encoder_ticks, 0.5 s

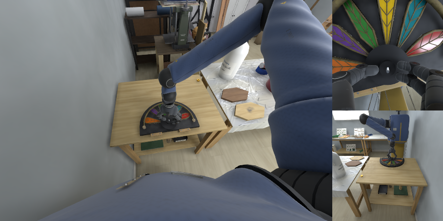R joints 103 21 -124 127 -61 -7 -65, 533 -56 44, 0 -2 -100, -24 -97 2, 41, tips 0 -32 159, 15 31 160, -15 31 160. Torso joints 696. Base. Head -4 54. Camera 131 -9 722, 59 -4 -81, -7 -100 0
3223,2285,639,3497,1359,1973,1310,41,0,-32,159,15,31,160,-15,31,160,696,0,0,2048,2004,2658

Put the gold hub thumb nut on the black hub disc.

3253,2371,658,3440,1332,2046,1599,33,0,-29,159,15,28,160,-15,27,160,695,0,0,2048,2004,2658
